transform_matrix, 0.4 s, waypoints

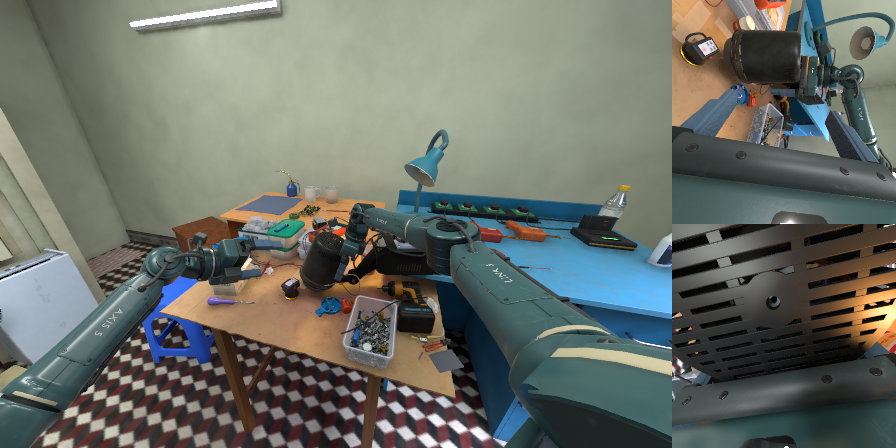R 652 -371 129, 21 22 -95, 74 -67 1, 108. L 612 -121 258, 24 -90 -37, -41 -44 80, 110. Camera 110 -45 578, 79 -44 -42, -49 -87 0
right matrix: 0.639 0.739 0.212 0.652 0.706 -0.674 0.219 -0.371 0.305 0.009 -0.952 0.129; gripper: 0.108
left matrix: 0.877 -0.414 0.243 0.612 0.043 -0.437 -0.899 -0.121 0.478 0.799 -0.366 0.258; gripper: 0.110

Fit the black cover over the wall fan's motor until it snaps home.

right matrix: 0.640 0.739 0.212 0.624 0.706 -0.674 0.219 -0.405 0.305 0.009 -0.952 0.198
left matrix: 0.877 -0.414 0.243 0.612 0.042 -0.437 -0.898 -0.122 0.478 0.799 -0.366 0.258
